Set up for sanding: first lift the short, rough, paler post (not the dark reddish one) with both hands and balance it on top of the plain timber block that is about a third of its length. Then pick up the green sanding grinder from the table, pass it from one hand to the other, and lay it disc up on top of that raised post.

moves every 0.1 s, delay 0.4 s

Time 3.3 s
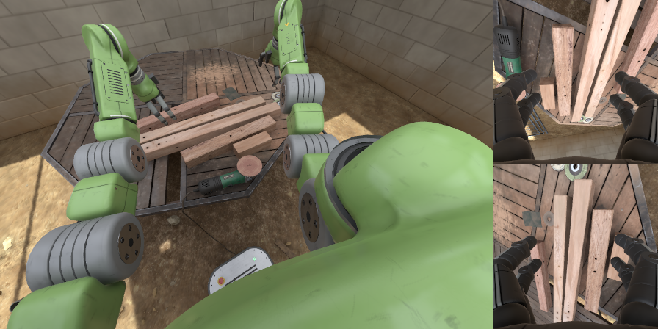C557 R526607446492592538551537422104t518440647i518560647m482560647r482440647e533567347 L418608385509596525448483583103t518560647i518440647m482440647r482560647e429574298

L500499497
hold
hold
R500500498 L500501497
R500504498e500505502 L500505497e501504500
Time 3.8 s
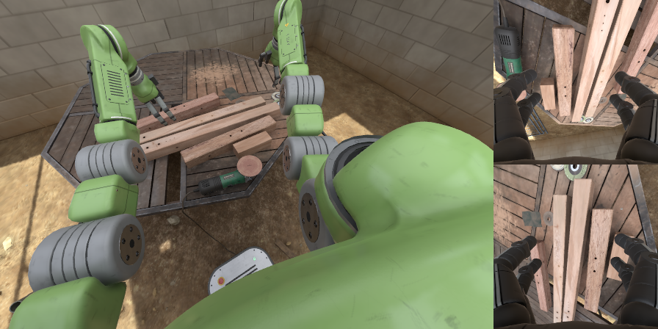C557 R526607445492592538551537422104t518440647i518560647m482560647r482440647e533568346 L417608384509596525448483583103t518560647i518440647m482440647r482560647e429575298

R499509497e500511501 L500510497e501510501
R499515497e500516501 L500515498e501514501
R499519498e500519501 L500519498e501518501
R500522498e500522501 L500523498e501522501
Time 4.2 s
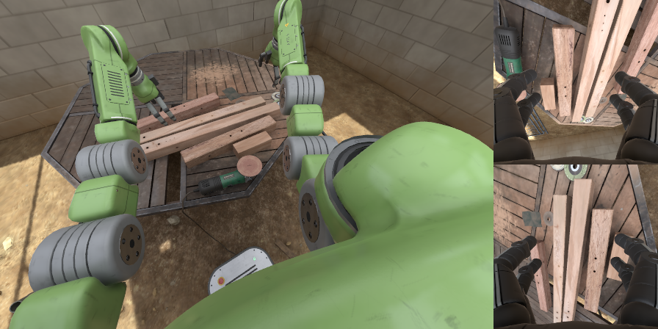C557 R526607446492592538551536422104t518440647i518560647m482560647r482440647e533568346 L418609384509596525448483584103t518560647i518440647m482440647r482560647e429575298

R500527497e501526501 L500527497e501526500
R500529497e500527501 L499528497e501526500
R500527498e500525501 L499527497e501524500
R499522498e500522501 L500523497e501521500
